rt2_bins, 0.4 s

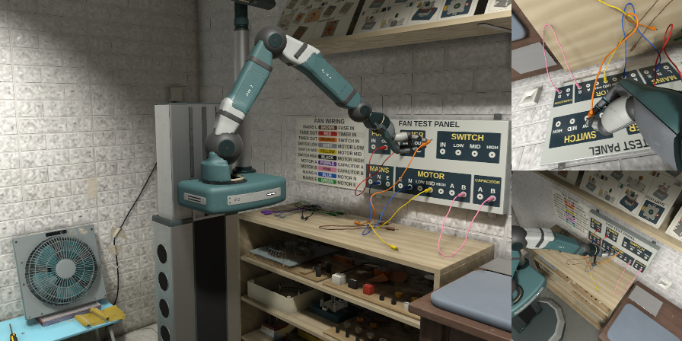R 389 560 337, 77 64 -2, -36 41 -84, 1, tips 15 36 124, 16 59 126, 6 45 63. Base. Camera 1165 -829 457, -75 65 -14, 65 76 -1

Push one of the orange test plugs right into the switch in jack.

0 124 153 122 81 121 158 255 128 128 128 127 128 128 128 128 128 128 128 128
